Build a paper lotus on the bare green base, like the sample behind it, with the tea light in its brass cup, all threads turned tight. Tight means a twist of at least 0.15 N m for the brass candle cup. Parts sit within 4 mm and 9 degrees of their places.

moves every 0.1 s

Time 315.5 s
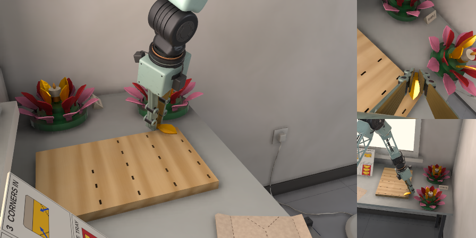C529 R485620463482592535555480581017e563443424

R500483499
R500479499
R500481500
R500488500
R500495500
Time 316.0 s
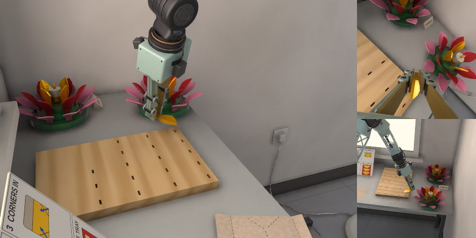C529 R485612463482592534555480581017e568438424

hold
hold
hold
R501500499500501501500
R503501497500503502500
R505501495499507503500
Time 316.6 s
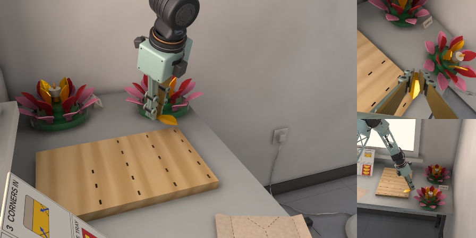C529 R486612462482592535557481580017e569437423

R506502493498510505500
R508502491497513506500
R510502490497514506500
R510503489497514506500
R509503489496514507500
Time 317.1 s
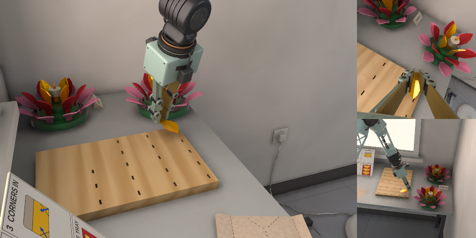C529 R490613458480592535574491566017e570436420

R509503489496514507500
R510503490497514506500
R507508492497511504500
R505512495498507503500
R503513498499504501500
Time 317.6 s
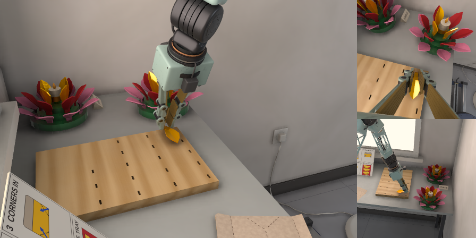C529 R495616453478591535589504546017e570436418

R501511498
R500506500499500500500
hold
hold
hold
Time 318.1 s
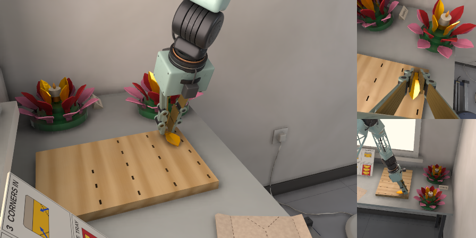C529 R495619452478591534589505545017e568437418

R500500500
hold
R500500500500500500513
hold
hold
hold
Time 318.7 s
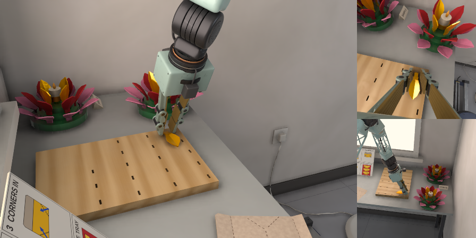C529 R495619452478591534589505545030e568437418

hold
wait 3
R501496498
R503490495501500500505
R506484488502500500500
R509483481503501500516
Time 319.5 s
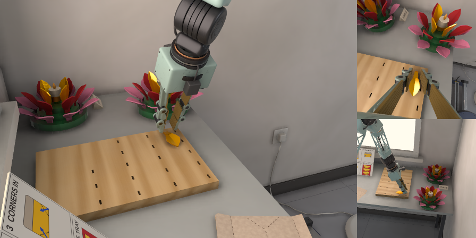C529 R496616451478591535589505545030e571434416

R512488474506501500500
R512495472507501500506
R509499477506501499500
R507500487504501499500
R503501494
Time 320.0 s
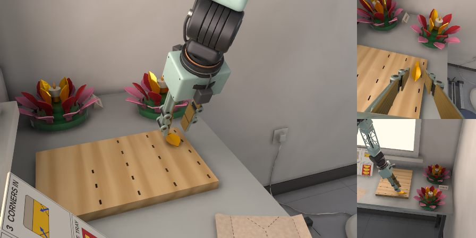C529 R502611438478587545590501544050e573433403

hold
R500500501
hold
R500500500500500500500
hold
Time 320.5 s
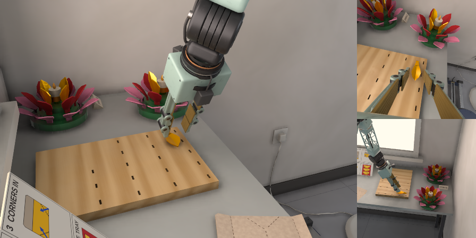C529 R502612437478587545590500544050e573433402

R500500500
hold
hold
R499504502
R497508505
R496513507
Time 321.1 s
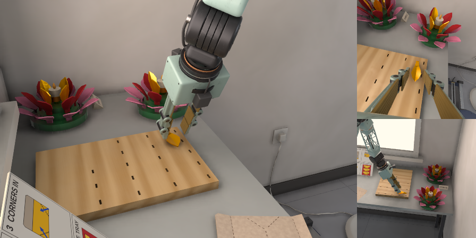C529 R501614439478587545590500544050e572434403

R496515508
R496513506
R498509504
R500503502
hold
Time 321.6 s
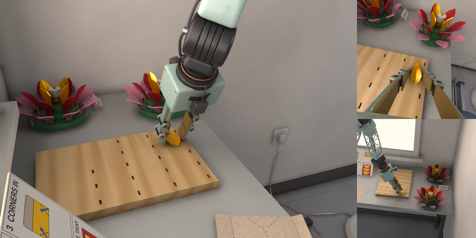C529 R500619441478587545590500544050e567438405

hold
R500500500500500500488
hold
hold
hold
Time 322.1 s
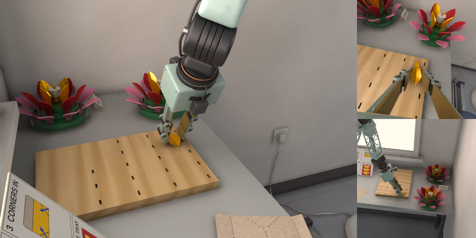C529 R500619441478587545590500544039e567438405

R500499500
R500496500
R500491500
R500483500
R500479500
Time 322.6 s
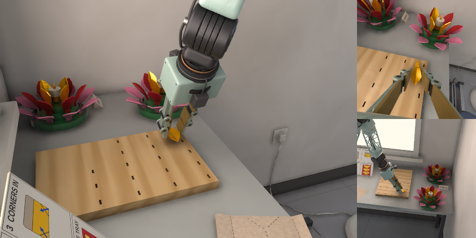C529 R500614441478587545590500544039e570435405

R500482500
R499488500
R500494500
hold
hold
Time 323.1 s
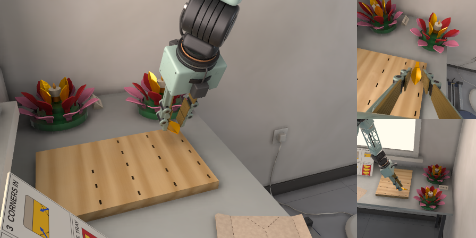C529 R500609441478587545590500544038e574432405

hold
R500500501500499498500
R500500501500497496500
R499499503501495492500
R499498504501493489500
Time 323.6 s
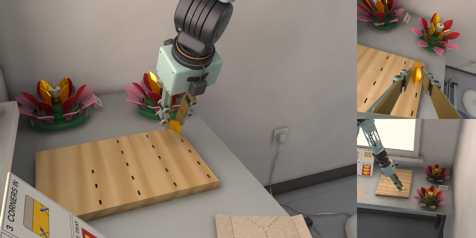C529 R500609442483588545587492549038e574432406

R499499504500491487500
R499499504500490485500
R498499504499490485500
R498499504499490485500
R499498505499489485500
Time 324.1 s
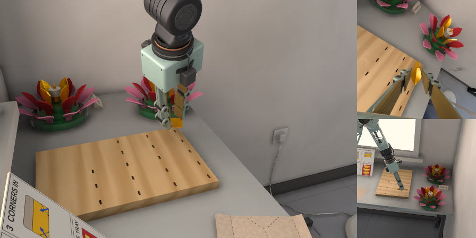C529 R499608444500591542570470564038e570436408

R499499504498489485500
R500498505498490485500
R499498505497490486500
R499499504497490486500
R499499505497489486500
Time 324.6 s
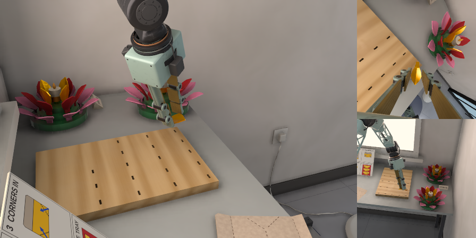C529 R499607447517591539546458578038e563441411

R499499505496489485500
R499499506496490485500
R499499505495490486500
R499499504495490486500
R499498505495491486500
